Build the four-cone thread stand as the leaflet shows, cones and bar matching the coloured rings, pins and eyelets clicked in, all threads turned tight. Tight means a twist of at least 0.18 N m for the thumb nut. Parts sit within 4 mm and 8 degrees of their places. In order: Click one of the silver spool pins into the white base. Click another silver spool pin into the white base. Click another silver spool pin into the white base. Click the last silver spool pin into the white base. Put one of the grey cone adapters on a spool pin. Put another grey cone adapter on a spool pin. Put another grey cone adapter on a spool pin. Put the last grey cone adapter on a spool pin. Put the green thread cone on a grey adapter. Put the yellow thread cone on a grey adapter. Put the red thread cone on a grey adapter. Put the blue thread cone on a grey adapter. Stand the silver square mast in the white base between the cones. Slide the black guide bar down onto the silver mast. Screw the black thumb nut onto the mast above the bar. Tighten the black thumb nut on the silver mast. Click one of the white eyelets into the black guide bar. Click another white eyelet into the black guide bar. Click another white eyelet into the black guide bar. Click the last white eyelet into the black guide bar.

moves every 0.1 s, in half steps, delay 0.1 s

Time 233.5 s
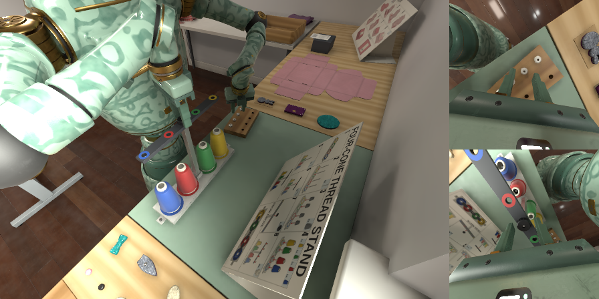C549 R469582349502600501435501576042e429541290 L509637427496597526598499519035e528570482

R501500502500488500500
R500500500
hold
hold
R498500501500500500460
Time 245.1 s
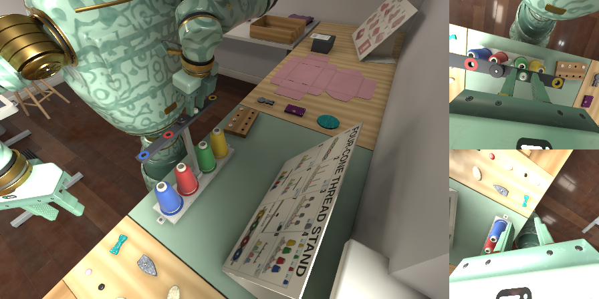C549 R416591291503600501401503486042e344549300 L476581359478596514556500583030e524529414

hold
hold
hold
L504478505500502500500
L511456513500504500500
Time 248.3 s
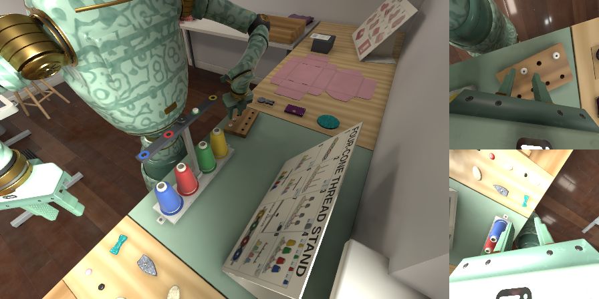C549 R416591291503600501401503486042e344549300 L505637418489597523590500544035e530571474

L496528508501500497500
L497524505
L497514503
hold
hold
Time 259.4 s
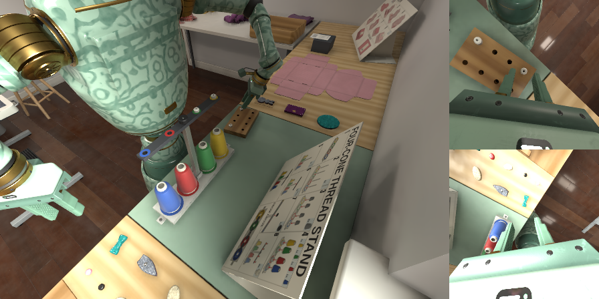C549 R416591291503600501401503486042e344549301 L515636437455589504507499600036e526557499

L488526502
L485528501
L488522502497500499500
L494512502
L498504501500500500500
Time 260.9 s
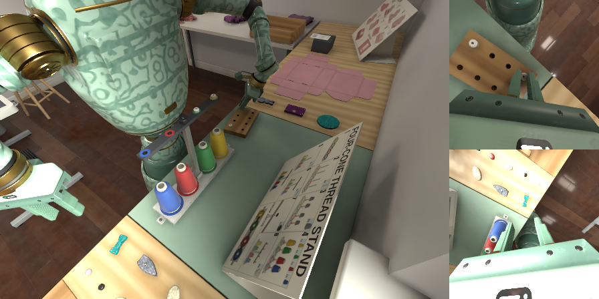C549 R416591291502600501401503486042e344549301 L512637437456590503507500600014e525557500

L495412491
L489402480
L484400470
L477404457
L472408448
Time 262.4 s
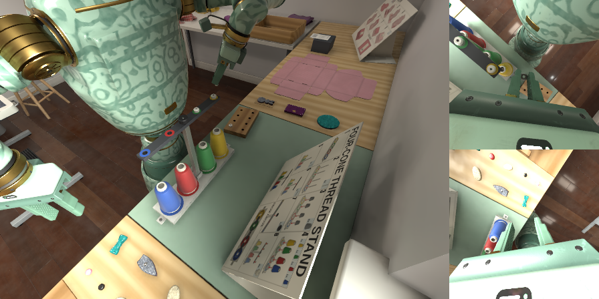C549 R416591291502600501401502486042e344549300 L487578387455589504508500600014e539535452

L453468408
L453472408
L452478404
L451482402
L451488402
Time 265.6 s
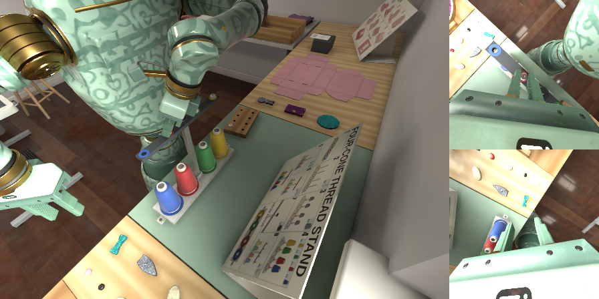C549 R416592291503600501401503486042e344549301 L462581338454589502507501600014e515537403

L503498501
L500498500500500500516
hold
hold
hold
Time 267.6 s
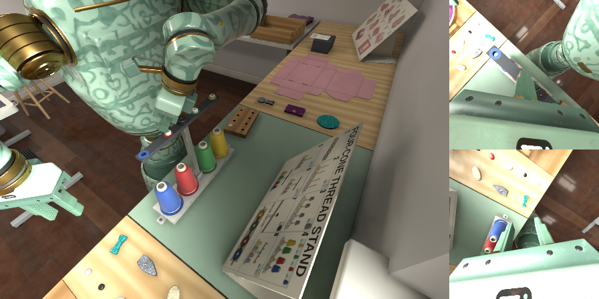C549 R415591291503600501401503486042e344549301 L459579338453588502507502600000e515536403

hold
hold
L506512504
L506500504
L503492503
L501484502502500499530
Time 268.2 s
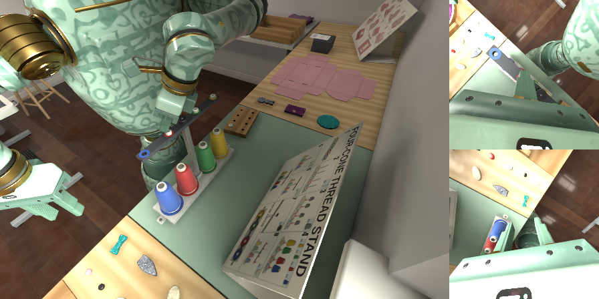C549 R416592291502600501401503486042e344549301 L460579338454589502507501600000e515535403

L501486502
hold
hold
hold
hold
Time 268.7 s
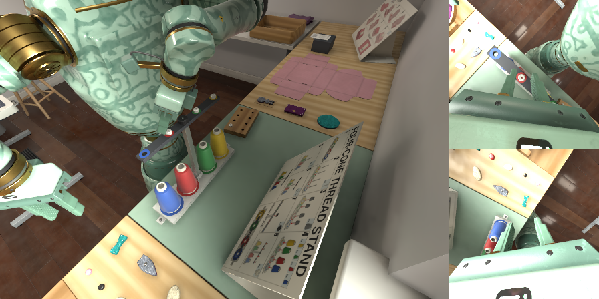C549 R416591291503600501401503486042e344549301 L461577339454589503507500600030e515534403

hold
hold
hold
hold
L514480504
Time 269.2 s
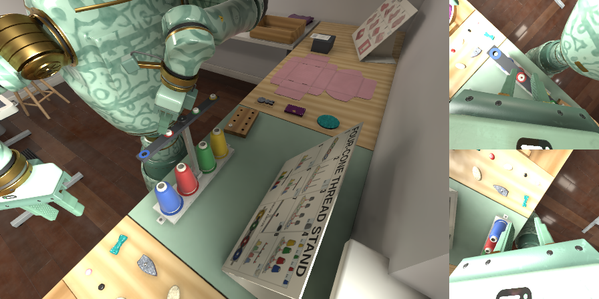C549 R416591291503600501401503486042e344549301 L461577339454589503507500600030e515534403

L533462512
L556466536
L572482559e555486564
L574498572
L572510578
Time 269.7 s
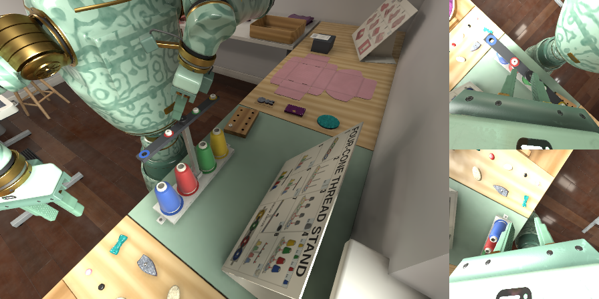C549 R416591291503600501401503486042e344549301 L474571348454589502507501600030e525530416

L570522580
L568528579
L564534580
L560538581502500499506
L558544580
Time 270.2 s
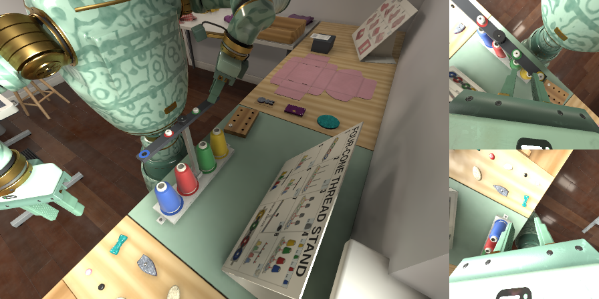C549 R416591291503600501401503486042e344549301 L492577369455589502507501600034e537537440

L553550577
L549556579
L544562576
L538568572
L531574570
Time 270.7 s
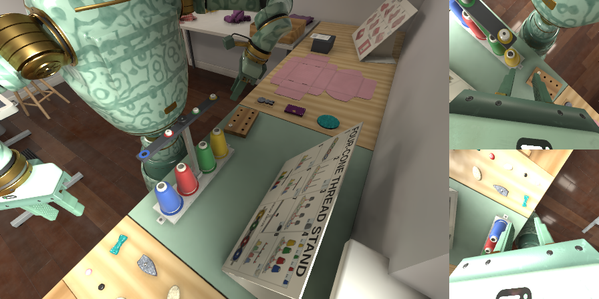C549 R416591291503600501401503486042e344549301 L506593390455589502506501600036e539547462

L521580565
L512584557
L501590548
L490594539
L478594530
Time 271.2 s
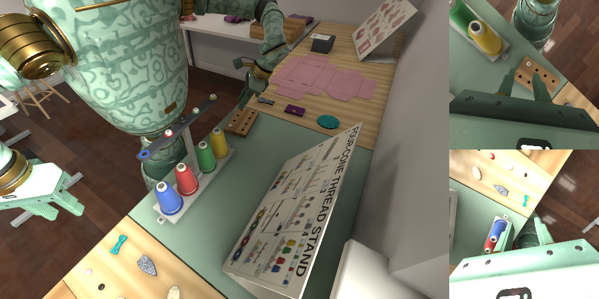C549 R416591291503600501401503486042e344549301 L509616406455589503507500600036e534559476

L471590520
L472570511
L478546505
L486524502
L492510501
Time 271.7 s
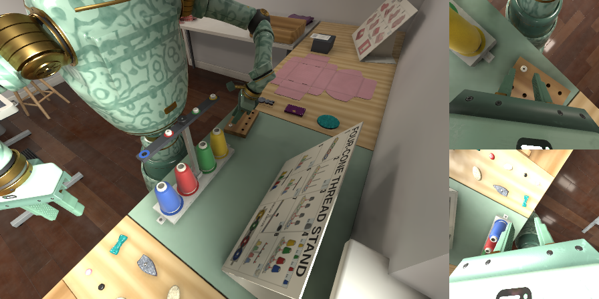C549 R416591291503600501401503486042e344549301 L503635410455589503507499600036e530568478

L497504499
L500500500
L500498500498500501500
hold
hold
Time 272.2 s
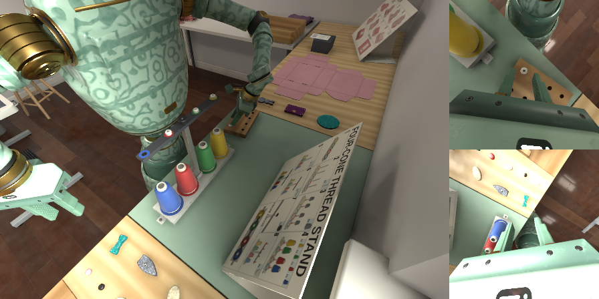C549 R416591291503600501401503486042e344549301 L502636410455589503507500600036e530569478

hold
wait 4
L492512501
L486526502502502499500e498510492
L486528502e498510492
L488522502
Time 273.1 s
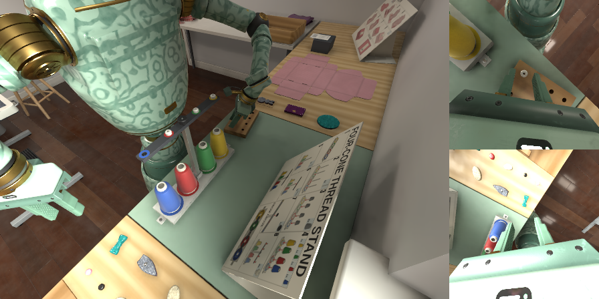C549 R416591291503600501401503486042e344549301 L500640410455589504508499600036e530570477

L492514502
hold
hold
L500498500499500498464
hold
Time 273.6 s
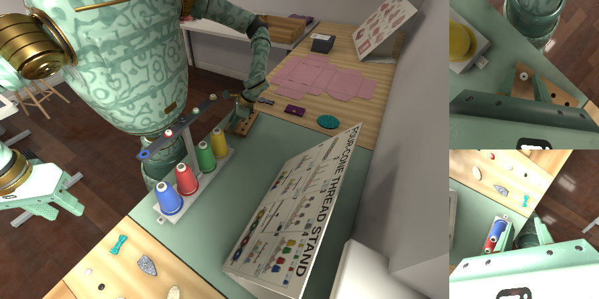C549 R416591291503600501401503486042e344549301 L499642410456590504508499600034e529571477

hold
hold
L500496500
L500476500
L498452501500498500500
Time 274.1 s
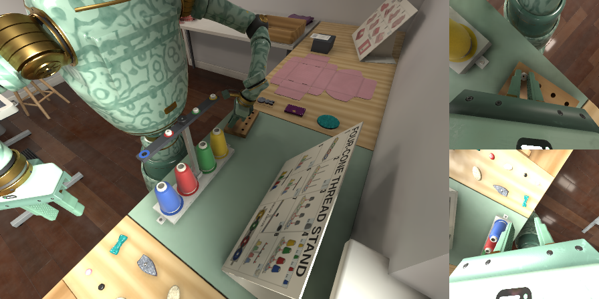C549 R416592291502600501401503486042e344549301 L500640410456590504507500600014e530570477

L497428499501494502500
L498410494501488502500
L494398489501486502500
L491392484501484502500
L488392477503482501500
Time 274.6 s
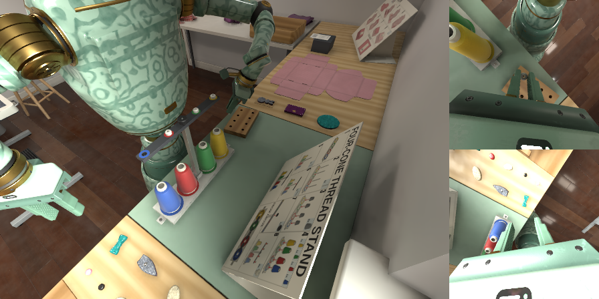C549 R416591291502600501401503486042e344549301 L498616408456590498497500600014e534558480

L483394468503482501500
L478398459500484500500
L476402453500484500500
L471408444501482502500
L466414435501482502500
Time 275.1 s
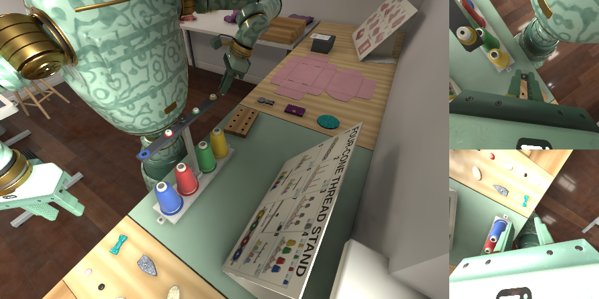C549 R416591291502600501401503486042e344549301 L493588396457590491480500598014e538544469

L464422430500484500500
L461428425498484501500
L457438419498482501500
L455446414498482501500
L454456410498482501500
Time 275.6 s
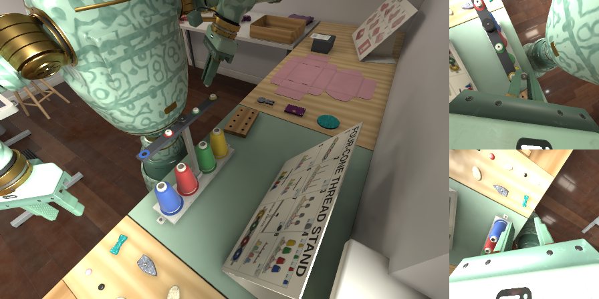C549 R416591291502600501401502486042e344549301 L482570374458590485465500593014e538531446

L451464407498482501500
L447472404498482501500
L447480404498482501500
L447490402497482499500
L447500402497482499500e445482417
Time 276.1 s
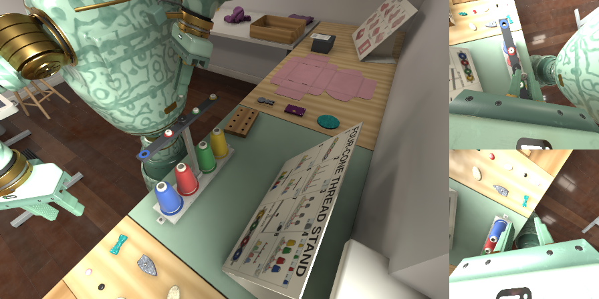C549 R416591291502600501401502486042e344549301 L467563348461590478450499586014e527523420

L445514402497482499500e440492419
L445524404496482501500e440506425
L449540416496484501500
L453552427496484499500
L468550454497488499500
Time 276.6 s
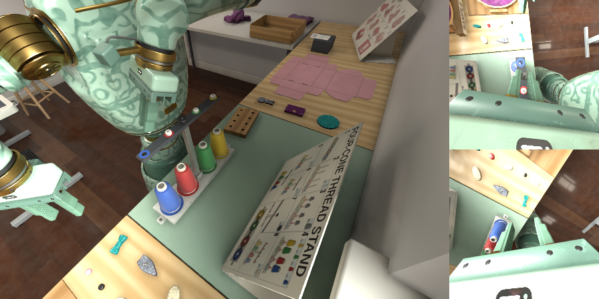C549 R416592291502600501401503486042e344549301 L453571324465589472437500578014e511525401

L485538480498492501500
L498526492
L499514498
L500506500
hold
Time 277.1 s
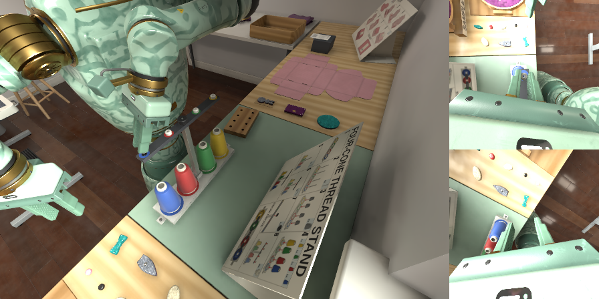C549 R416592291503600501401503486042e344549301 L451577321466589470434500575014e509529398

hold
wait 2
L498502501
L496504501499500498500
L496510501
L498514501
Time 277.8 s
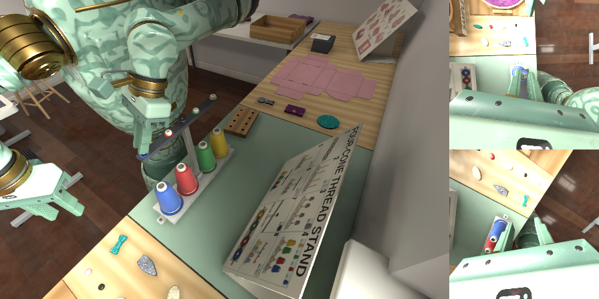C549 R416592291503600501401503486042e344549301 L451578321466589470434501575014e509529398

L500516500
L500516500
L497516499
L498520501
L501520504
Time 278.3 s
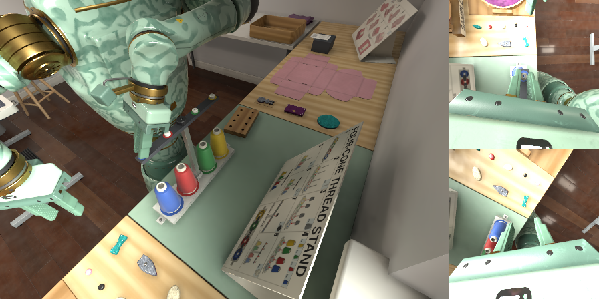C549 R415591291503600501401503486042e344549301 L450581320466589469434501575014e508531398

hold
hold
L506514506503502497500
L508508504
L507502502
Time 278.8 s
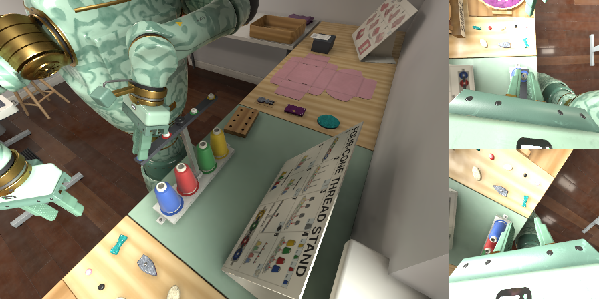C549 R415592291503600501401503486042e344549301 L449581320465588468434501576014e509532398

L507496502
L504492501
L502492499
L499494498500500500516
hold
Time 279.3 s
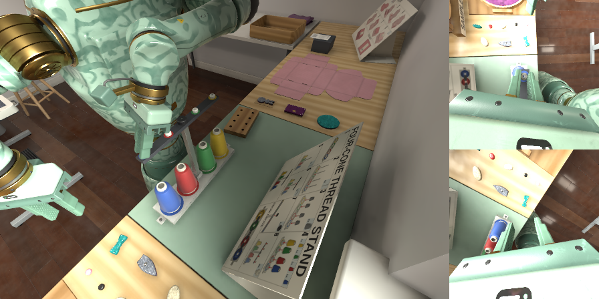C549 R416591291503600501401503486042e344549301 L451580320466589470435500576014e508531398

hold
hold
hold
L499500503
hold
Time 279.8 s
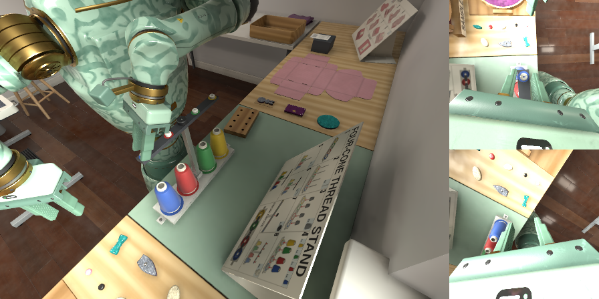C549 R416591291503600501401503486042e344549301 L451580320466589470435500576030e508531398

hold
hold
hold
hold
hold
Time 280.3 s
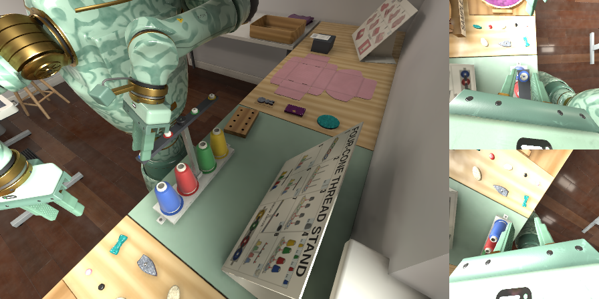C549 R416591291503600501401503486042e344549301 L450580320466589470435500576030e508531398

hold
L512476511
L529452524
L547438541
L559440550499500498500
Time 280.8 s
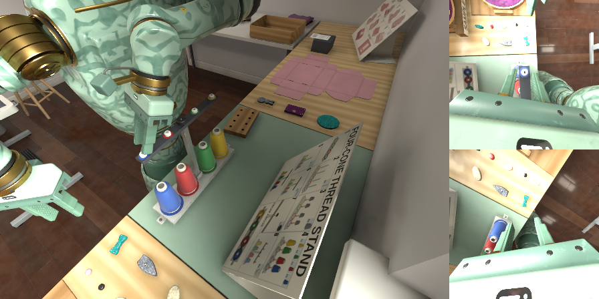C549 R415592291503600501401503486042e344549301 L455574324466589470435501576030e514526403

L553452546
L541466535
L521484520
hold
hold
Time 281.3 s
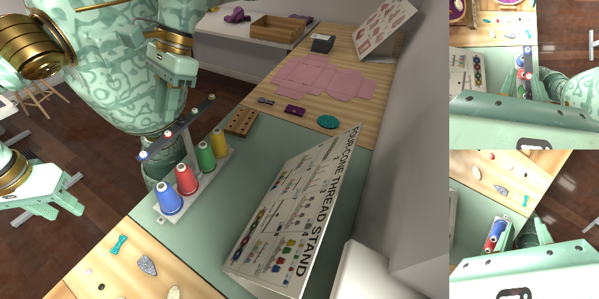C549 R416591291503600501401503486042e344549301 L465564333467589469435502576030e521522411

hold
L500498500
hold
hold
hold
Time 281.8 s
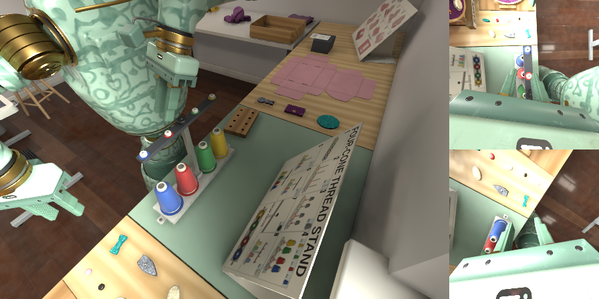C549 R416591291503600501401503486042e344549301 L465564333467589469435501576030e520522411

hold
hold
hold
hold
hold
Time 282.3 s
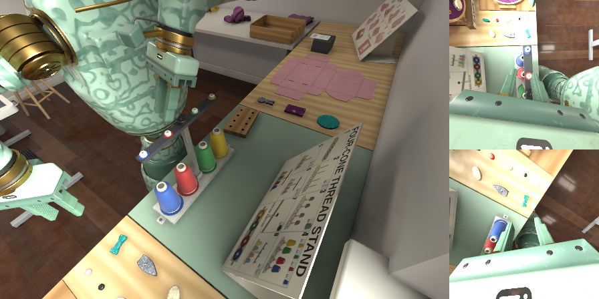C549 R416592291503600501401503486042e344549301 L465564333467589469435501576030e520522411

hold
hold
hold
hold
hold
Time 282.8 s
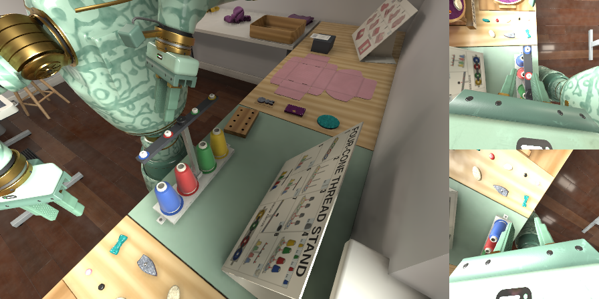C549 R416592291503600501401503486042e344549301 L465564333467589469435501576030e520522411

hold
hold
hold
hold
hold
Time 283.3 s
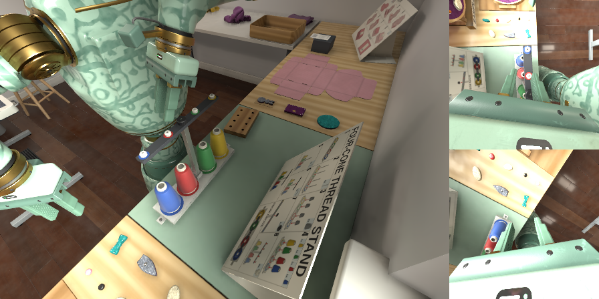C549 R416592291503600501401503486042e344549301 L465564333467589469435501576030e520522411

done
